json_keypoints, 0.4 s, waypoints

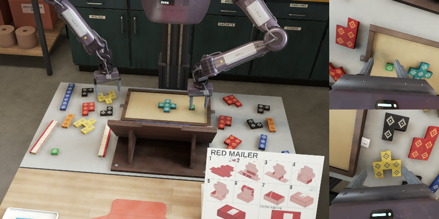R 112 -321 33, 0 1 -100, 41 -91 0, 101. L 203 133 51, 0 0 -100, 14 -99 0, 59. Base. Camera 1594 49 1204, -76 -4 -65, -8 100 2
{"right": {"points": [112.0, -321.9, 153.1, 87.5, -265.9, 33.3, 137.2, -376.5, 32.9]}, "left": {"points": [202.8, 133.4, 171.2, 208.4, 94.3, 51.2, 197.0, 172.7, 51.3]}, "base": [0.0, 0.0, 0.000]}

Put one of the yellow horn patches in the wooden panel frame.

{"right": {"points": [123.9, -325.9, 153.1, 97.8, -270.4, 33.5, 149.9, -379.9, 32.8]}, "left": {"points": [277.8, 196.0, 171.5, 303.8, 141.5, 51.4, 251.3, 250.9, 51.6]}, "base": [0.0, 0.1, 0.000]}
